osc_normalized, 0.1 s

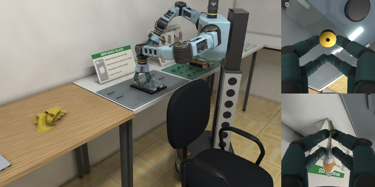R 466 -137 152, 44 16 -88, -40 92 -4, 0, tips 19 -4 129, 19 9 129, -19 13 129, -19 -11 130. L 466 252 52, 0 0 -100, -100 -6 0, 22, tips 19 18 131, 19 -20 131, -19 -7 127, -19 6 127. Base. Camera 301 1732 685, 11 -90 -43, -99 -12 0

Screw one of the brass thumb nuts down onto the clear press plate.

[0.000, 0.000, 0.000, 0.000, 0.000, 0.000, 1.00, 0.000, 0.000, 0.000, 0.000, 0.000, 0.000, 0.000, 0.000, 0.000, 0.000, 0.000, 0.000, 0.018, -0.009, 0.000, 0.000, 0.001, -0.248, 0.88, 0.000, 0.019, 0.006, 0.000, -0.025, 0.013, 0.000, -0.008, 0.002, 0.000, 0.012, 0.006, 0.000, 0.000, 0.000]
